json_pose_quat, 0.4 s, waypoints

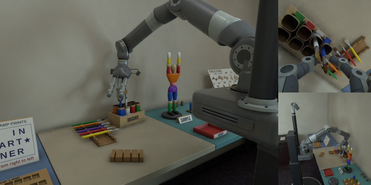R 685 192 162, -13 15 -98, -81 56 19, 24, tips 0 -25 176, 30 125 157, 0 22 179, -30 123 158. Base. Camera -312 593 403, 87 -45 -20, -46 -89 0
{"arm": {"position": [0.685, 0.192, 0.162], "rotation": [0.022, 0.462, -0.882, -0.095], "gripper": 0.024, "thumb": [0.000, -0.025, 0.176], "index": [0.030, 0.125, 0.157], "middle": [0.000, 0.022, 0.179], "ring": [-0.030, 0.123, 0.158]}, "base": [0.000, 0.000, 0.000]}

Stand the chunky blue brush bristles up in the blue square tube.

{"arm": {"gripper": 0.012, "thumb": [0.000, -0.020, 0.176], "middle": [0.000, 0.016, 0.179], "ring": [-0.030, 0.125, 0.156]}}
